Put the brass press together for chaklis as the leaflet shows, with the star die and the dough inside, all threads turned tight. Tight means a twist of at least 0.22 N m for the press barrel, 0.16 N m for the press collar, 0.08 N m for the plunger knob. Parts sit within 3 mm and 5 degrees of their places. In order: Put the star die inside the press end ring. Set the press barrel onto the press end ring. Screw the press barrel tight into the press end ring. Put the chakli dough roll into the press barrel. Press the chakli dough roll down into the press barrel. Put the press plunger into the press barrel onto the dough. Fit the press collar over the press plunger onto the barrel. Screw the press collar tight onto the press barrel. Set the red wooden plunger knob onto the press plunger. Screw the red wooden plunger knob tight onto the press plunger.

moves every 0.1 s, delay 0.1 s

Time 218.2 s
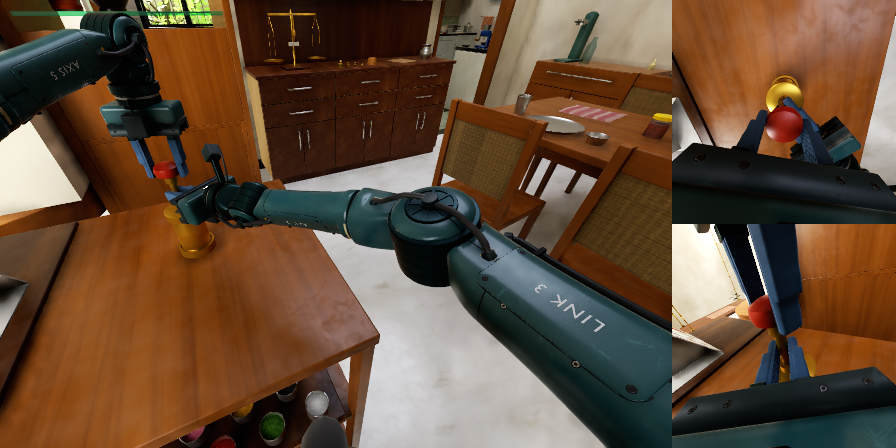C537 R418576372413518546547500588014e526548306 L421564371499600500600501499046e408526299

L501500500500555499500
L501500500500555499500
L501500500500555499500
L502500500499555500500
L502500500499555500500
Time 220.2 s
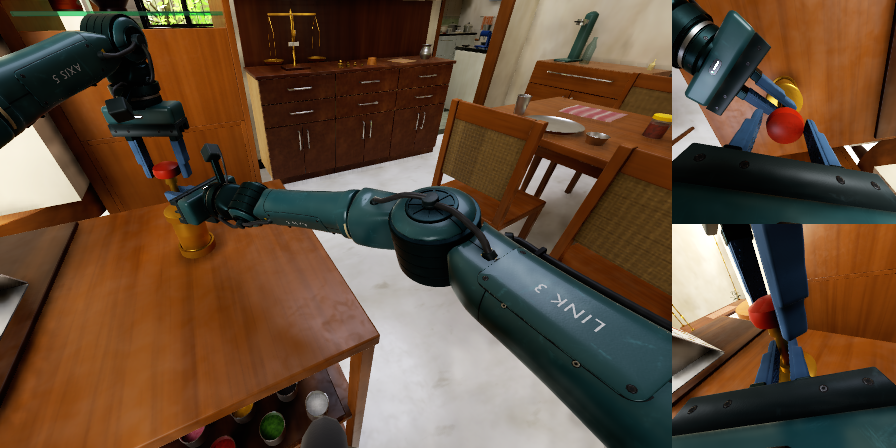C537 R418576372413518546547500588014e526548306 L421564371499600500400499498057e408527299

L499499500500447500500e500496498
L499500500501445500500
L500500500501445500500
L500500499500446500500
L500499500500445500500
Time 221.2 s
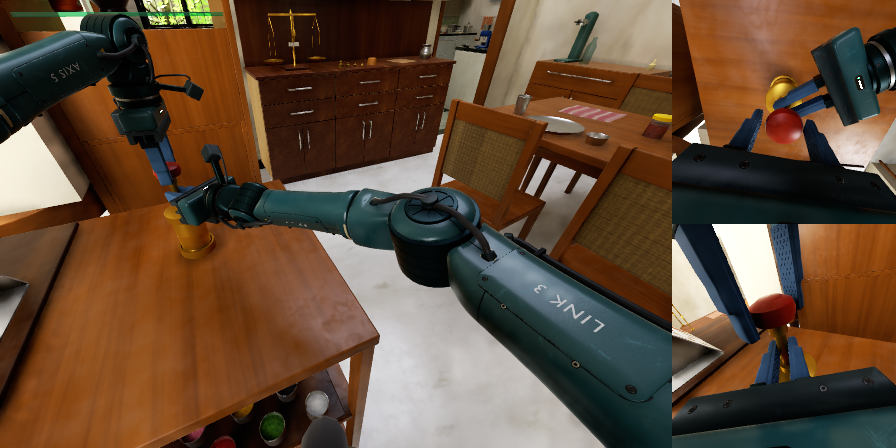C537 R418576372413518546547499588014e526549306 L421564371499600500540501409057e408526299

L499500500500445500500
L500500500500446500500
L500500500501446501500
L500500500501445501500
L499500500500445500500
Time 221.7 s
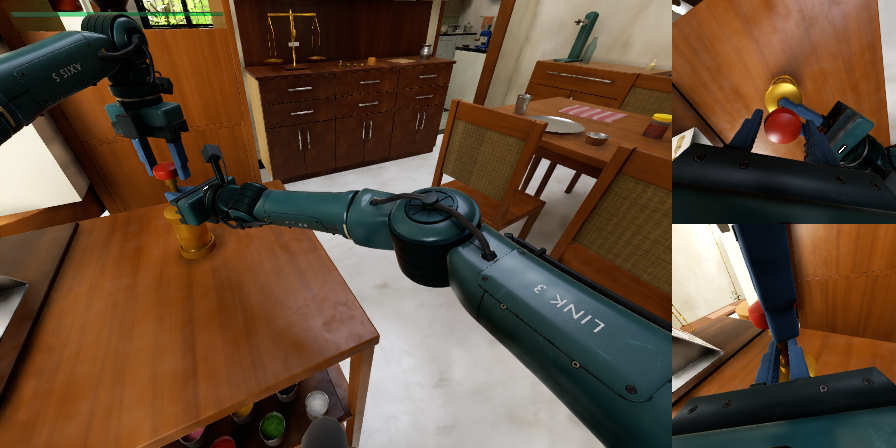C537 R418576372413518546547500588014e526549306 L421564371499600500599501487057e408526299

L500500500500446500500
L500500499500446500500
L500500499501445500500e498496499
L499500500501445500500
L500500500500445500500
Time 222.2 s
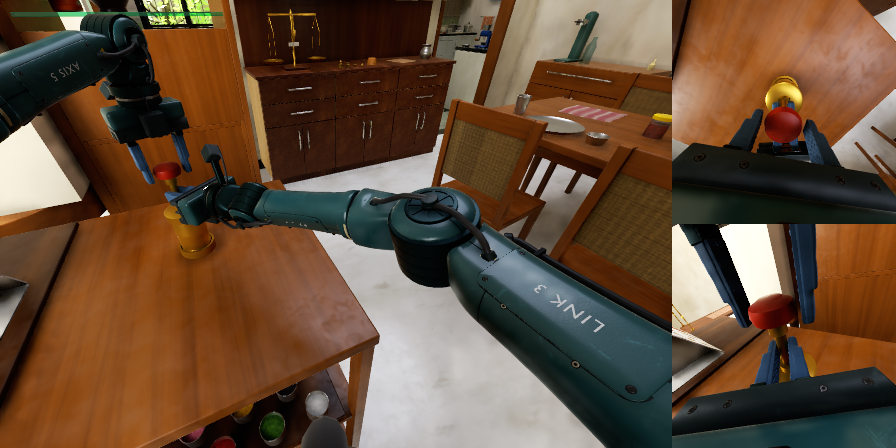C537 R418576372413518546547500588014e526549306 L421564371499600500562500578057e408526299

L500500500500445500500
L501500500500445500500
L500500500500446500500
L500500500500448500500
L500500500500459500500
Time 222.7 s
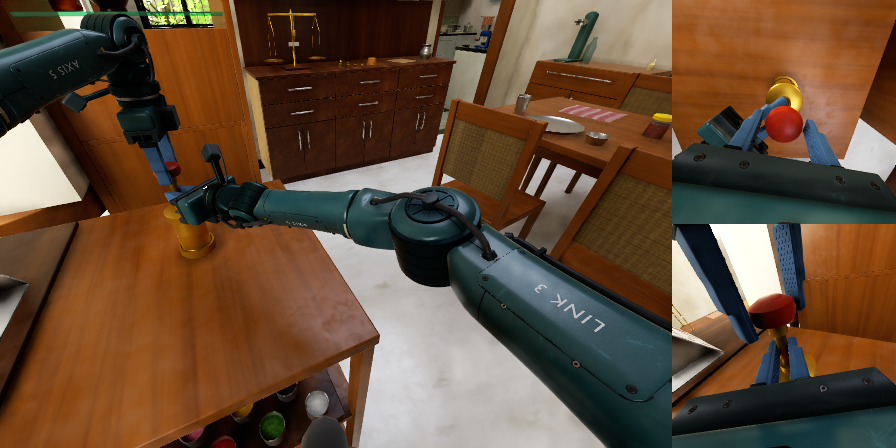C537 R418576372413518546547500588014e526549306 L421564371499600500465500594057e408525299

L500500500500472500500
L500500500500486500500
hold
hold
L499500500500501500460
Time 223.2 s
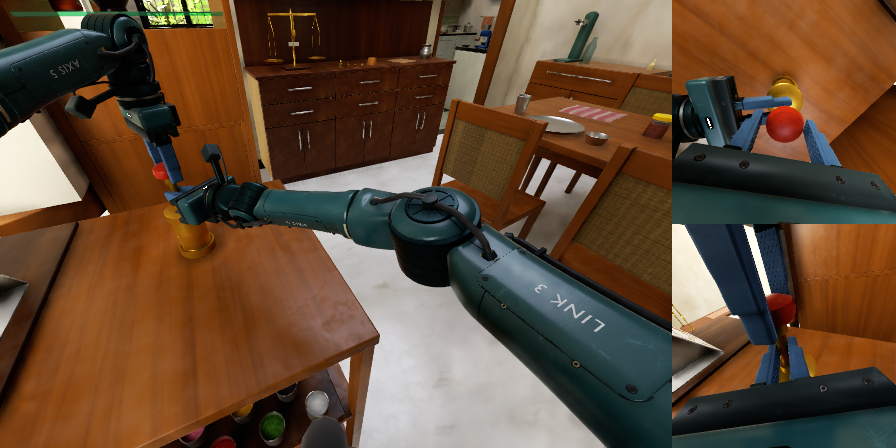C537 R418576372413518546547500588014e526549306 L421564371500600500428500569057e408525299

L499500500500500500460
L500500500500500500460
L500500500500500500460
L500500500500500500490
L500500500500500500490
L500500499500500500490
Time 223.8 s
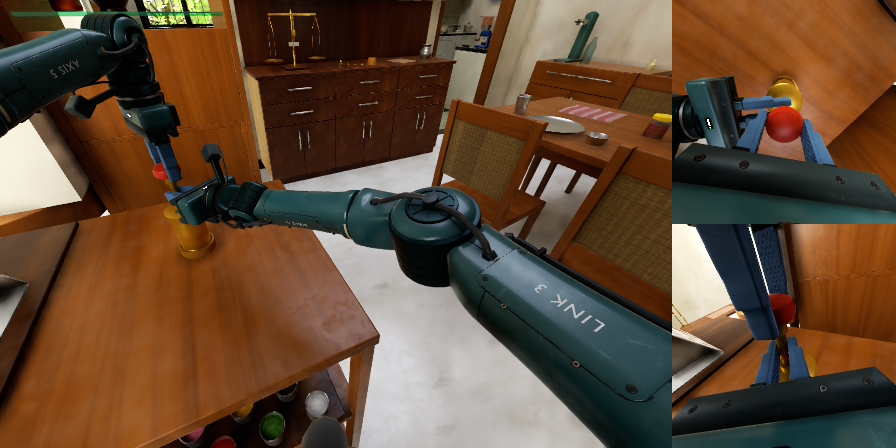C537 R418576372413518546547500588014e526549306 L421564371499600500428500569046e408525299

hold
hold
hold
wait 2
L500500500500522500500
L500500500500543500500
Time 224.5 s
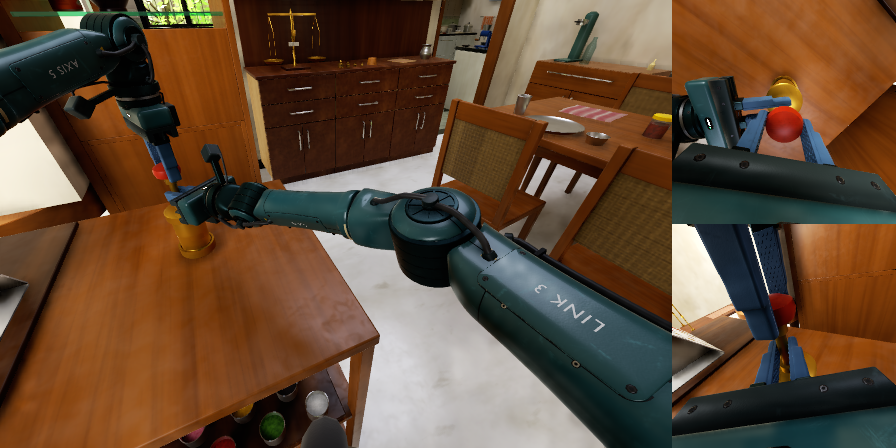C537 R417576372413518546547499588014e526549306 L421564371499600500431499572046e408525299

L500500500500550500500
L500500500500550500500
L500500500500550500500
L500500500500550500500
L500500500500550500500
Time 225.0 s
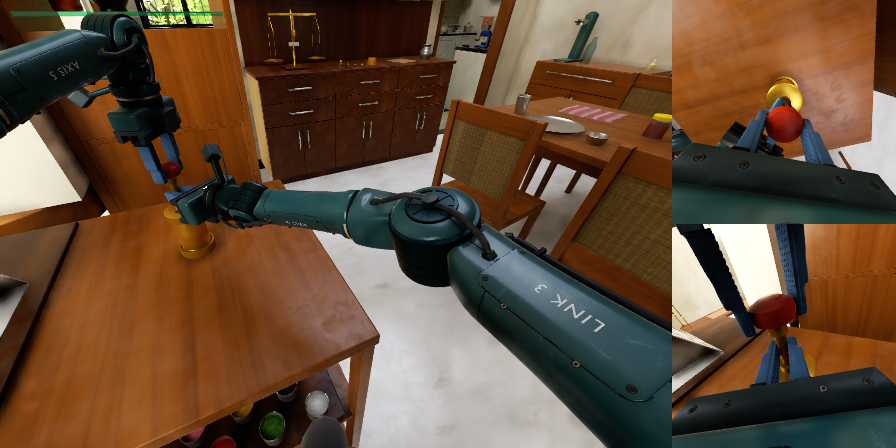C537 R418576372413518546547500588014e526548306 L421564371499600501517500599046e408525299

L500501500499551499500
L500501501499551499500
L500500501500550500500
L500500501500551500500
L500500501500551500500
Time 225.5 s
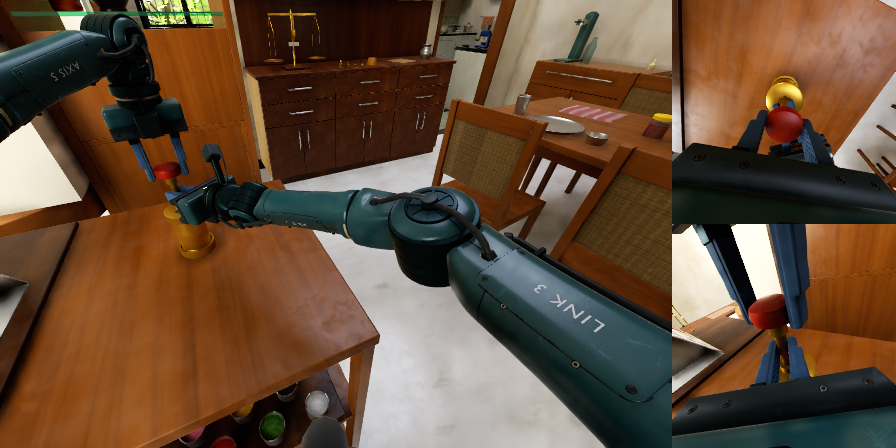C537 R418576372413518546547500588014e526548306 L421564371499600500590500543046e408526299

L500500501500550500500
L501500501500550500500
L501500501500550499500
L501500501500551499500
L501500500500551499500
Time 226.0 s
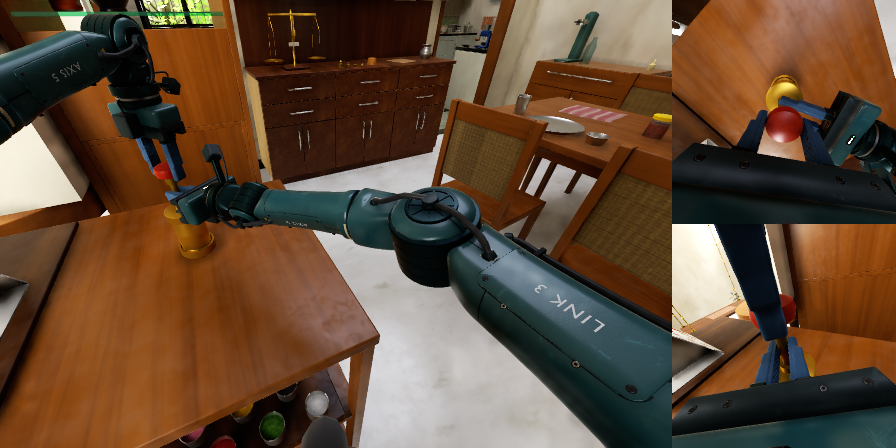C537 R418576372413518546547500588014e526549306 L421564371499600500587501452046e408526299

L501501500500550499500
L502501500500551499500
L502500500500550500500
L502500500499542500500
L502500500499534499500
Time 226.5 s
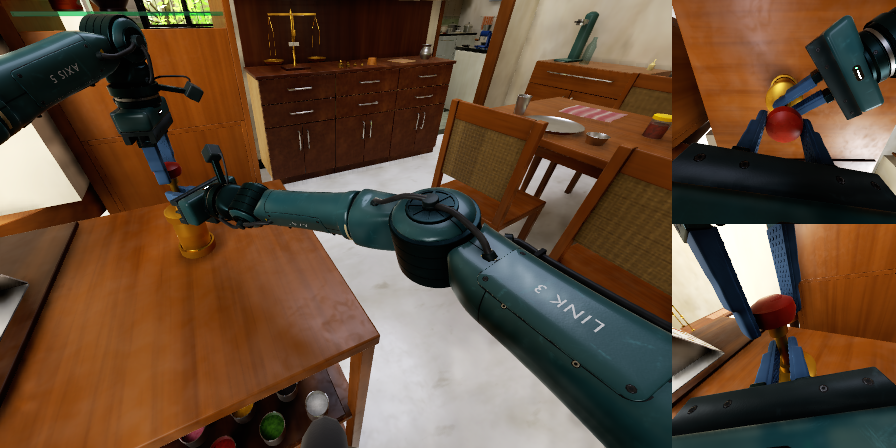C537 R418576372413518546547500588014e526549306 L420564371499600501514501401046e407527299

L502500500499530499500
L502501500499528500500
L502501500500527500500
L502501499499525500500
L501500499499524499500
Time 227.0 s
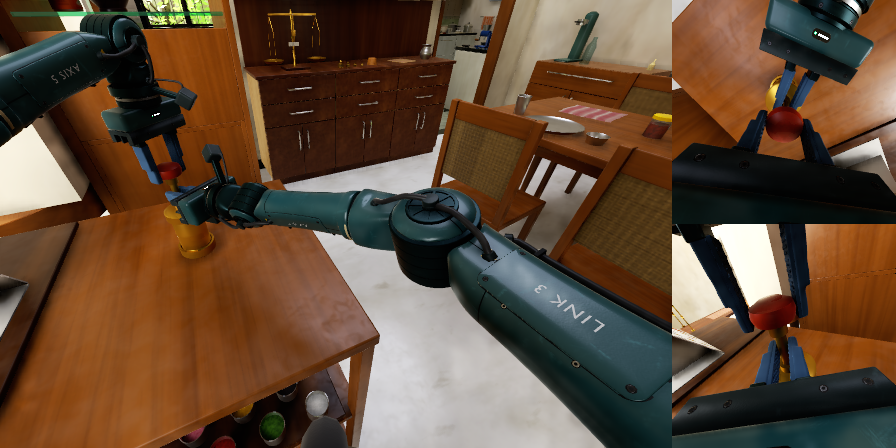C537 R418576372413518546547500588014e526549306 L420564371499600501460501408046e407527299

L502500499499523499500
L502500499499520500500
L501500500499518500500
L501500500499515500500
L501500499500512500500
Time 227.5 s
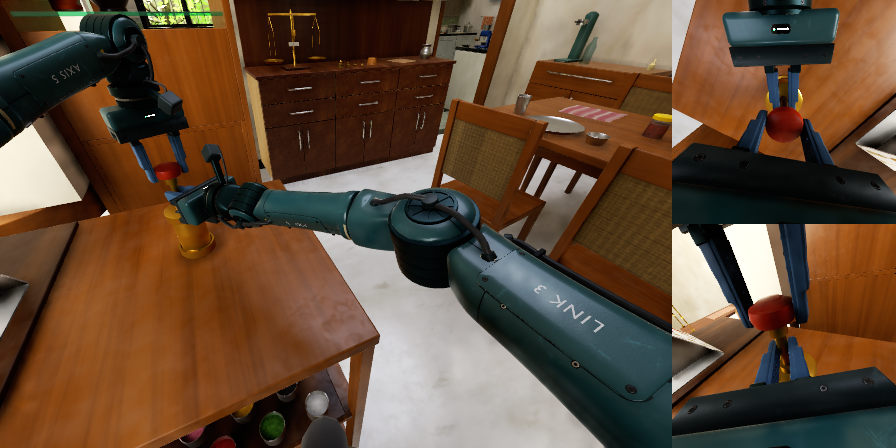C537 R417576372413518546547500588014e526549306 L420564371500600500429500429046e408527299

R500500499500499500500 L501501499500507500500
hold
hold
L501500500
hold
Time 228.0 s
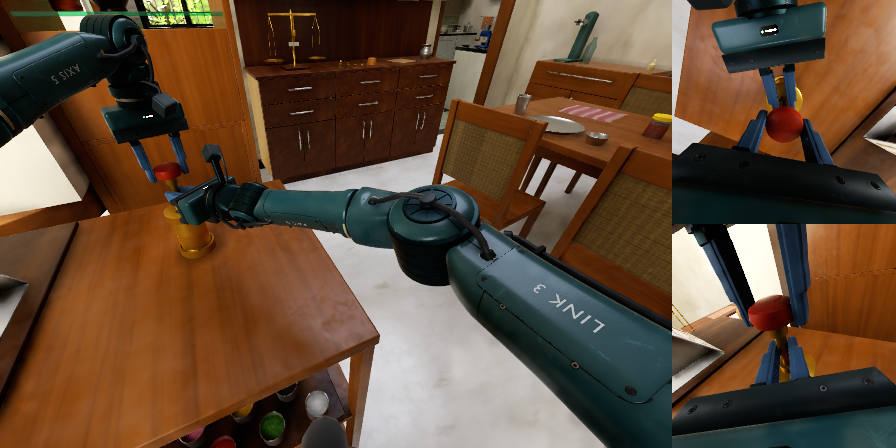C537 R418576372413518546546500589014e526548306 L421564371500600501424500435046e408527299

L501500500500502500500
L501500500500508500500
L501500499500514500500
L501500499500515500500
L500500500499512500500
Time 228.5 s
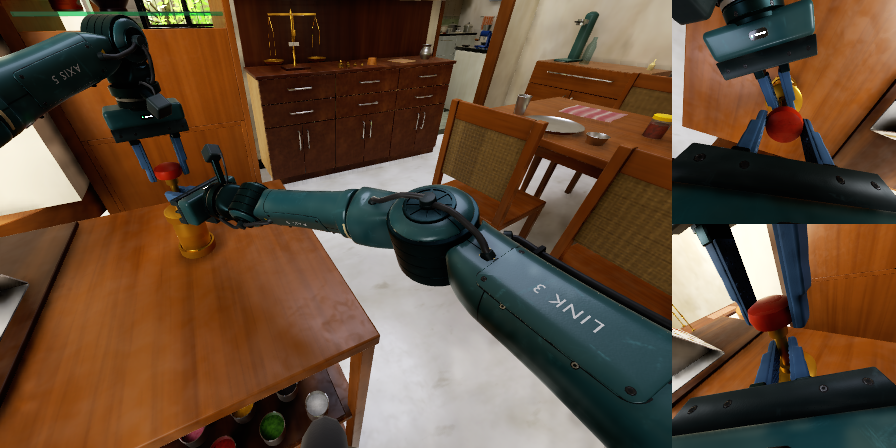C537 R417576372413518546546500589014e526548306 L421564371499600501416500446046e407527299

L500500500499507499500
hold
hold
L500500500500508500500
L500500500500514500500
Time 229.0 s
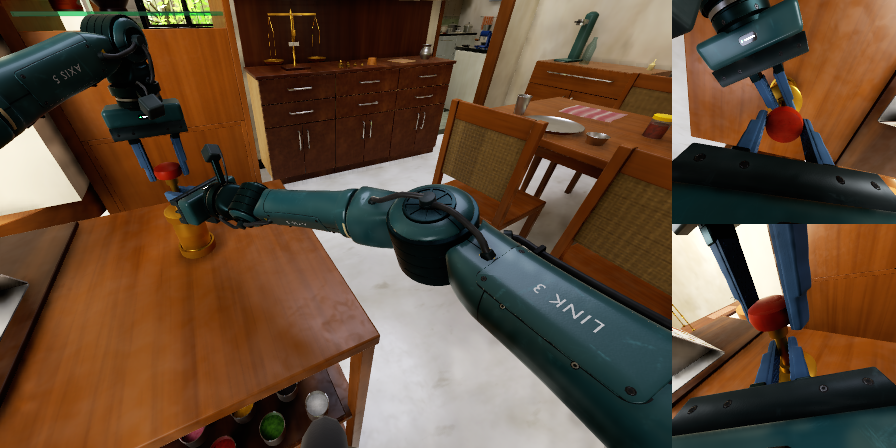C537 R417576372413518546546500589014e526548306 L421564371500600500411500455046e408527299

L500500500500515500500
L500500500500513500500
hold
hold
L500500500500501500500
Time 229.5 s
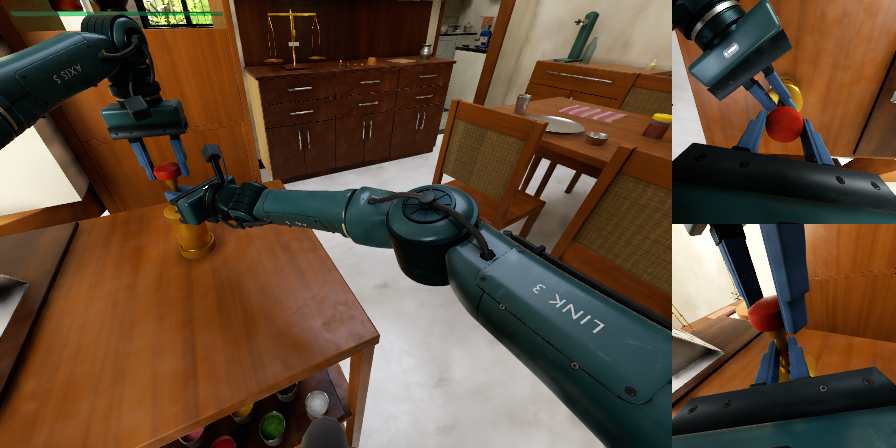C537 R417576372413518546547500589014e526548306 L421564371500600500404500473046e408527299

hold
hold
L500500500500508500500
L500500500500515500500
L500500500500516500500
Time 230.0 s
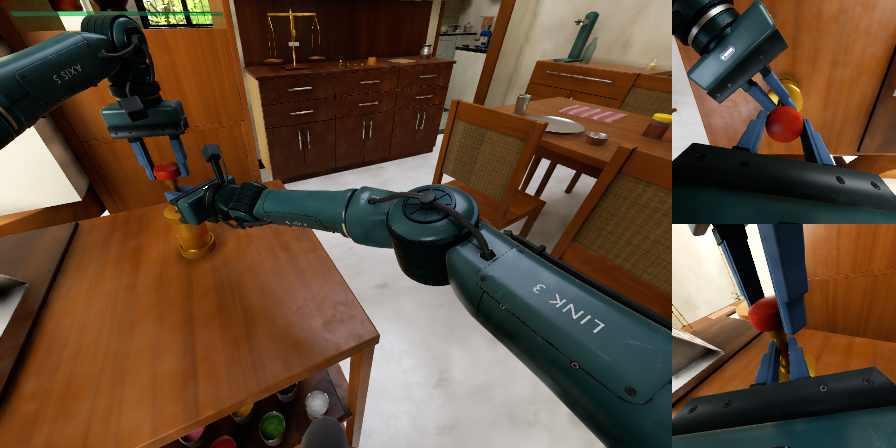C537 R417576372413518546546500589014e526548306 L421564371500600500402500481046e408527299

L500500500500514500500
L500500500500508500500
hold
L500500499500501500500
hold
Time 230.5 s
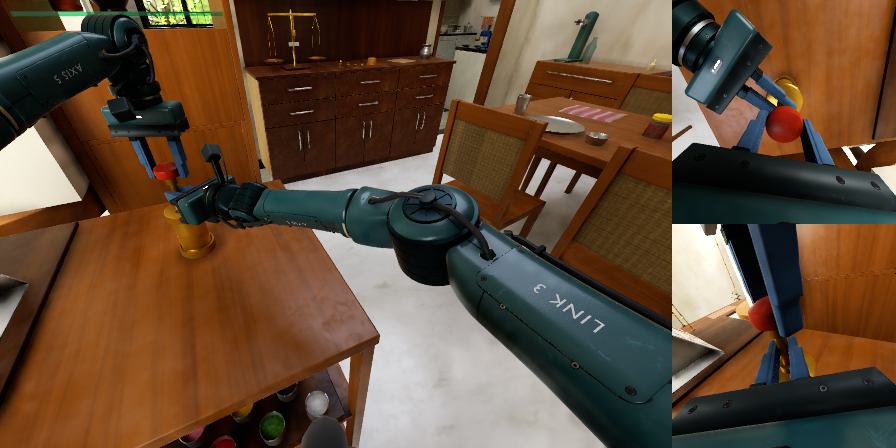C537 R417576372413518546547500589014e526548306 L421564371500600500400500497046e408527299

hold
R500500500500500500518 L500500500500500500516
hold
hold
hold
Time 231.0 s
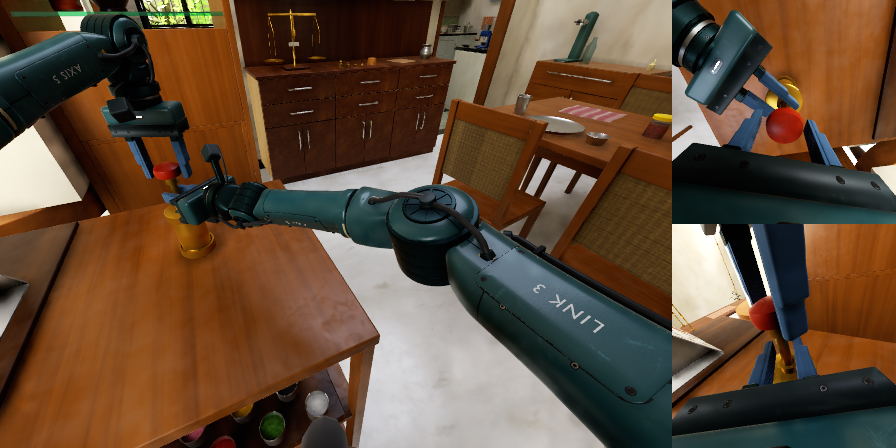C537 R417576372413518546547500589030e526548306 L421564371500600500400500497062e408527299

R501501498 L500499500
R506503495499500500500 L500492500
R512503492 L501484500
R518499493500500500509 L501481498501500500505
R521497493500500498500 L501481491506500501500e481489487
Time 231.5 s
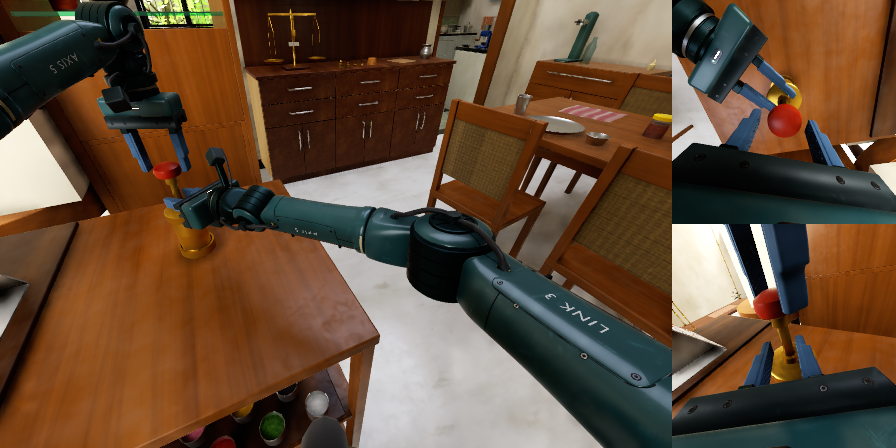C537 R421577369413519545546501589032e532557307 L421560371500600500400500497062e409526299

R520497490498500496519 L502481482510500502509
R519498489497500494500 L503485473512500502500
R518499490496500494500 L505491469514500502500
R518499491496499494515 L505494468514500501505
R518498490496499493500 L505492469513500501500
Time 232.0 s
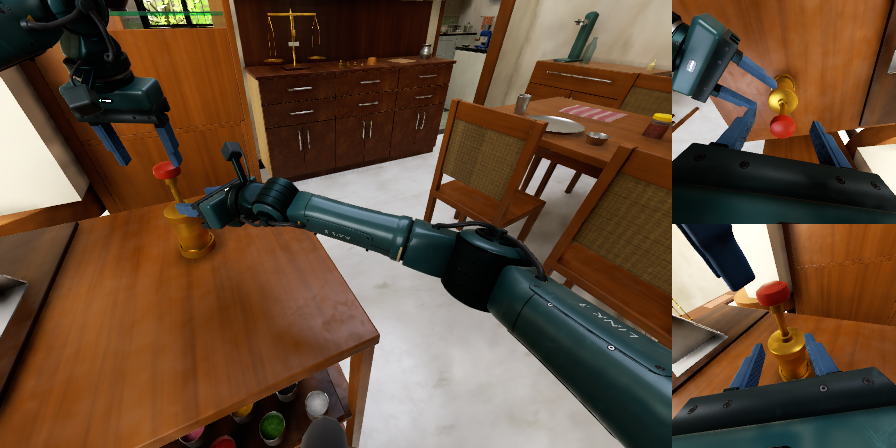C537 R432575364415528545547500588060e546564309 L423552359496598522400496497079e392523287

R518498490496500493516 L505491474511500501500
R517498491496500494500 L504493481508500501500
R517498492497500494500 L502496489505500501500
R516498492498500494500 L500498496
R511499494498500495500 L500499499
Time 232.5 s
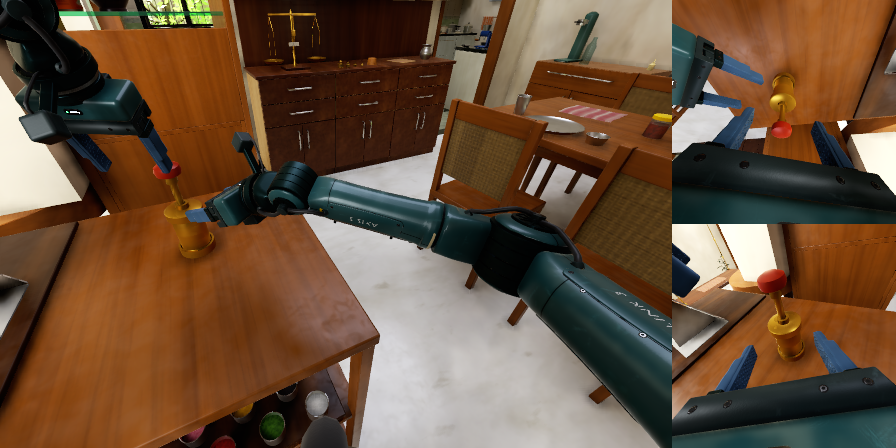C537 R441574359419541542546500589080e555560311 L424549348494593537400495496080e381525275

R505500497
hold
hold
hold
hold
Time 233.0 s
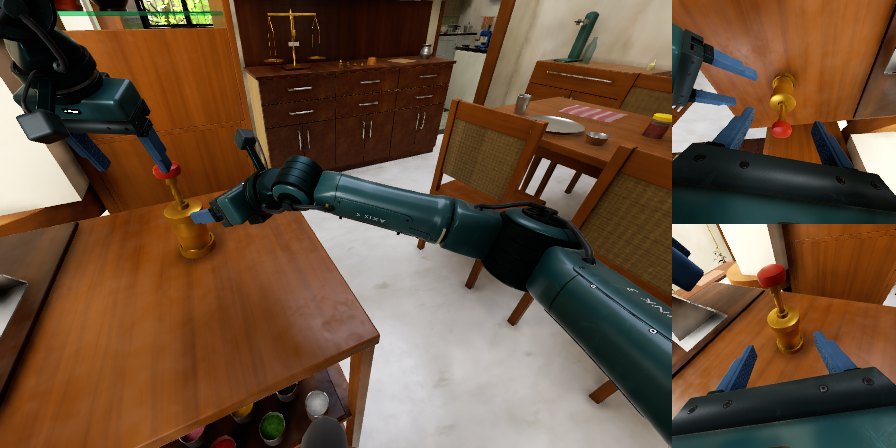C537 R444574358421544542546500589080e558558311 L424548348494593537400495496080e381525275

hold
hold
hold
hold
hold
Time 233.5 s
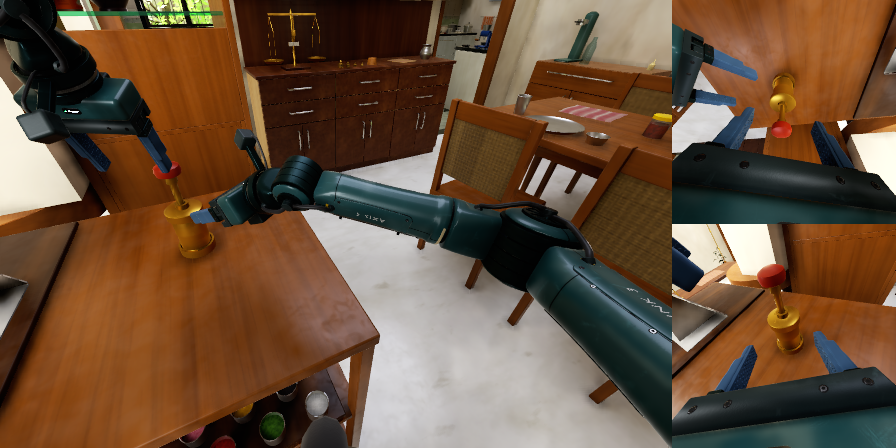C537 R443574358421544542546500589080e558558311 L424548348494593537400495496080e381525275

done
